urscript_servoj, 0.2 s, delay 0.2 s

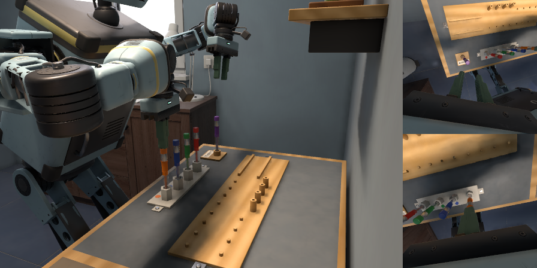R joints 114 33 -82 132 -89 97 -80, 343 -101 156, 0 0 -100, 0 -100 0, 0. L joints 150 73 -97 129 119 -90 35, 360 272 282, 0 -25 -97, -39 -89 23, 26. Torso joints 385. Base. Camera 742 -757 414, -39 87 -30, 92 40 -2
servoj([1.9868, 0.5697, -1.4277, 2.3116, -1.5571, 1.6919, -1.4029]) # right
rq_move(255) # right
servoj([2.6191, 1.2757, -1.6961, 2.2544, 2.0833, -1.5634, 0.6170]) # left
rq_move(194) # left
set_torso([0.385])
set_base([0.000, 0.000, 0.0000])

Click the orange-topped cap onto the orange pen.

servoj([1.9971, 0.5638, -1.4146, 2.3053, -1.5359, 1.7022, -1.4006]) # right
set_base([0.000, 0.000, -0.0001])
